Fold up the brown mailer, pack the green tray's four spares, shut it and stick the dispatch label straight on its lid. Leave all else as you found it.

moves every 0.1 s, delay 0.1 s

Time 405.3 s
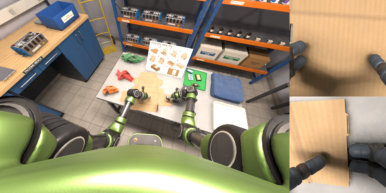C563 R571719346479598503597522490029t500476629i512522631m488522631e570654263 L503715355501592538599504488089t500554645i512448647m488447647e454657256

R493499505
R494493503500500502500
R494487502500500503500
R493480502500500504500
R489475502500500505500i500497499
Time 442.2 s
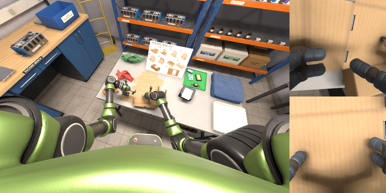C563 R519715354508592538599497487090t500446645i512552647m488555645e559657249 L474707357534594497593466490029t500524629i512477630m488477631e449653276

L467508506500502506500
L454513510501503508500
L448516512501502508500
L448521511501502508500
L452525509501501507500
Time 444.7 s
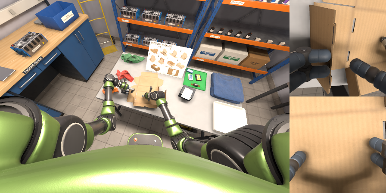C563 R519715354508592538599497487090t500445645i512552647m488554645e559657250 L473705360533594496593466488024t500524629i512482629m488482629e448652279

L528528496i500496501m500496502
L521527496i500496501m500496502
L510512498i500496501m500496502
L498494500m500496502
L484482502i500499500
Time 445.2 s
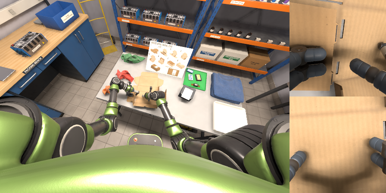C563 R519715354508592538599497487090t500446645i512552647m488554645e559657249 L482713358534594495593466488029t500524629i512477631m488478631e451653278

L475479503m500497501
L478484503
Li500501500
Lm500499500
hold
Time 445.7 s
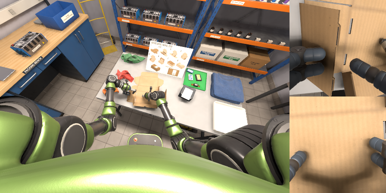C563 R519715354508592538599497487090t500446645i512552647m488555645e559657249 L475707359534594496593466488031t500524629i512477631m488475632e449652278

Lm500501499
Lm500502499
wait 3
L501501499
hold
Li500500499m500501499
hold
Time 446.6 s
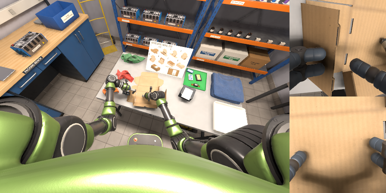C563 R519715354508592538599497487090t500446645i512552647m488555645e559657249 L475707359534594496593466488030t500524629i512477631m488476631e449652279

hold
L479512503501500508500t500495500i500505500
L461524506502500515500i500504500
L462530506502500516500i500499500
L477529503501500513500t500495500
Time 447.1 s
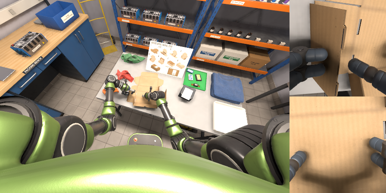C563 R519715354508592538599497487090t500446645i512552647m488555645e559657249 L470710360529596496595471488025t500521629i512480630m488477630e448652279

L492523501501500508500t500496500
L499516500t500496500
L501510500t500495500
L502506500
Lt500496500
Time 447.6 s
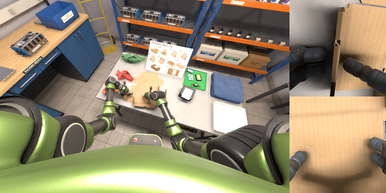C563 R519715354508592538599497487090t500446645i512552647m488555645e559657249 L465719360518598498598482487020t500515629i512477630m488477630e448652280

Lt500495500
L501501500
Lt500495500
Lt500499499i500501500m500501500
Lt500494495i500506498m500506498
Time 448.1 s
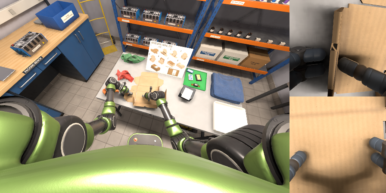C563 R519715354508592538599497487090t500446645i512552647m488555645e559657249 L465719360517598498598482487014t500508629i512477630m488477630e448652280

Lt500489491i500511496m500511496
Lt500485488i500514494m500515494
Lt500488491m500511495
Lt500489493i500510496m500510496
Li500509497
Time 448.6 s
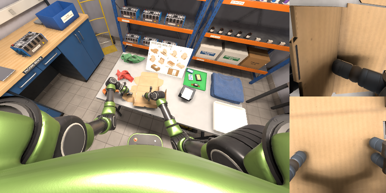C563 R519715354508592538599497487090t500446645i512552647m488555645e559657249 L465720360518598498598482487000t500501623i512486627m488486627e448652280

Lt500489493
Lt500488492m500510496
Li500509496
L499500500i500510496
L499499500500500501500
L499497500500500503500
L500495500500500506500
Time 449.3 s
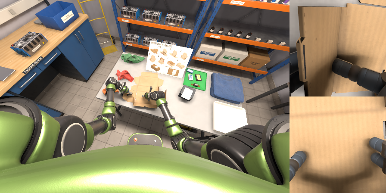C563 R519715354508592538599497487090t500446645i512552647m488555645e559657249 L465719360517598498598483487000t500501625i512486629m488486629e448652280

L501492500501500509500t500487490m500511494
L502490500501500511500
L501491500501500509500
hold
hold
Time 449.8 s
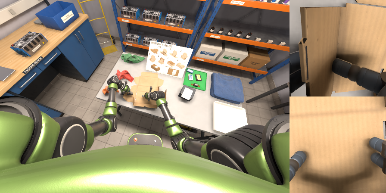C563 R519715354508592538599497487090t500446645i512552647m488555645e559657249 L465716360506600499599493487000t500500625i512486629m488486629e450653278

hold
hold
L505490499501500514500
L512481499503500527500
L522471498505500537500
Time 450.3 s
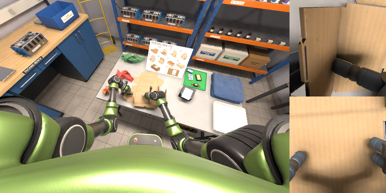C563 R519715354508592538599497487090t500446645i512552647m488555645e559657249 L466715360500600500599500487000t500500625i512486629m488486629e451653277

L529468497506500540500t500487490i500511494
L535469496505499536500
L538474496504499531500
L537481496503499523500
L532488496502500516500
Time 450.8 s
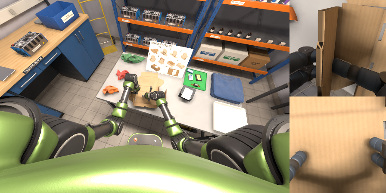C563 R519715354508592538599497487090t500446645i512552647m488555645e559657249 L475704359454589506588546489000t500499625i512486629m488485629e459653276

L520494498
L506498500500500502500
L488504502499500492500
L474510504498500483500
L467516504497500474500
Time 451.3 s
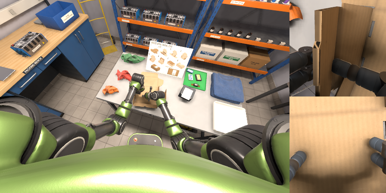C563 R519715354508592538599497487090t500446645i512552647m488555645e559657249 L479702359449585507585552489000t500499625i512486629m488485629e463652277

L468519504496500469500
L477515503497500475500
hold
L495504501
hold
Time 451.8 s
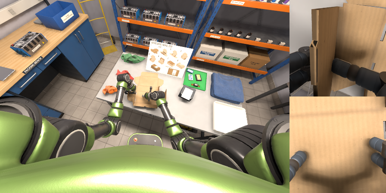C563 R520715354508592538599497487090t500446645i512552647m488555645e560657249 L471707360476597503596524488000t500499625i512486629m488485629e456653275

L500500500500500499500
L500500500
hold
hold
hold
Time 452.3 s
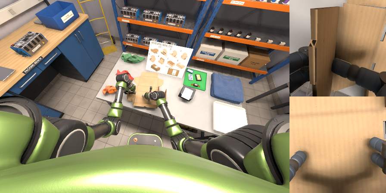C563 R519715354508592538599497487090t500446645i512552647m488555645e559657249 L470708360478597503597523488000t500499625i512486629m488485629e455653275

L498500500499500492500t500493495i500506497m500507497
L495500501498500485500t500500501i500501500m500501500
L494499501498500482500t500502500i500499500m500499500
L494496501499500483500t500503500i500498500m500498500
L495490501501500486500t500503498i500497499m500496499
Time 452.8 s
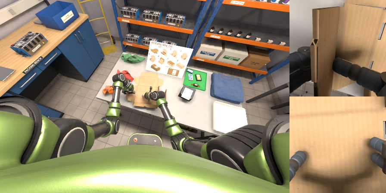C563 R519715354508592538599497487090t500446645i512552647m488555645e559657249 L469708360491600501599509487000t500502627i512484629m488484630e453653276

L495482500504500488500t500512500i500492500m500492500
L496472500508501489500t500521502i500489501m500489501
L496464500510501491500t500518503i500492501m500493501
L495459501511501492500i500497501m500498501
L496459505509500494500i500502501m500502501
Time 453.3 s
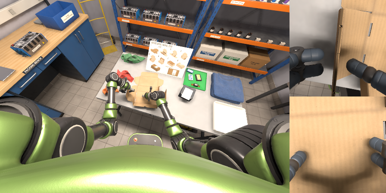C563 R519715354508592538599497487090t500446645i512552647m488555645e559657249 L468699360507599509599495486030t500521628i512474630m488474630e451654273

L503464530502500496500t500502501
L511473555495500497500m500502500
L516491566487500496500
L517511560483501495500
L514537546486501493500
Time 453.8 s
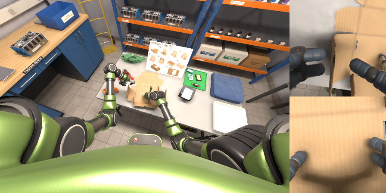C563 R519715354508592538599497487090t500446645i512552647m488555645e559657249 L470689375513599506598488487030t500524629i512477631m488477631e450650285

L511557534492501491500
L507573519498500492500
L504577507
L503565499
L504546497
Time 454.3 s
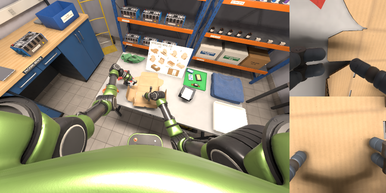C563 R519715354508592538599497487090t500446645i512552647m488555645e559657249 L474711385522598496597478487030t500524629i512477631m488477630e449638306

L506525497
L508512498
L509505498500500500500
L509501498
L507497498500500499500
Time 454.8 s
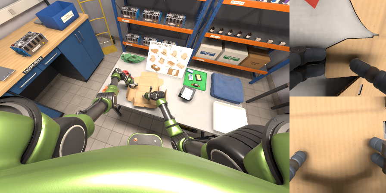C563 R519715354508592538599497487090t500446645i512552647m488555645e559657249 L477719385522598497597478487029t500524629i512477630m488477630e450636309

L506491498500500498500m500500501
L506485498499500497500
L509479498499500496500m500503500
L513475497499500495500i500504499m500504499
L519473496499500495500m500505499
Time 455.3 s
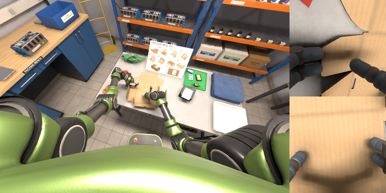C563 R520715354508592538599497487090t500446645i512552647m488555645e560657249 L479715384525597497596475488033t500524629i512473632m488473632e451637307

L526474495499500494500i500506498m500506498
L533477495499500493500i500507498m500507498
L538485494499500493500i500507498m500508498
L541493494499501493500
L540506494i500502501m500503501
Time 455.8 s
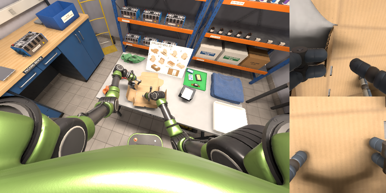C563 R520715354508592538599497487090t500447645i512552647m488555645e560657250 L488705384531595497594468488026t500524629i512480628m488480628e453640304

L537516495499500498500i500499503m500500503
L532525495i500496503m500497503
L527527496i500496502m500497503
L520528497501500502500m500496502
L513528498501500503500m500496502
